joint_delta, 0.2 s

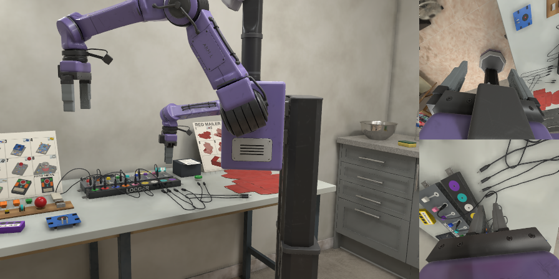R joints 123 98 47 119 -70 -96 30, 394 -429 150, 6 1 -100, -39 92 -1, 19. L joints 156 0 15 79 22 -93 43, 537 151 429, 0 0 -100, 0 -100 0, 94. Torso joints 832. Base. Camera 79 1150 503, 8 -98 -16, -100 -8 1

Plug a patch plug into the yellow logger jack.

R470483470628446529610500 L500500500500500501500500 B500500500
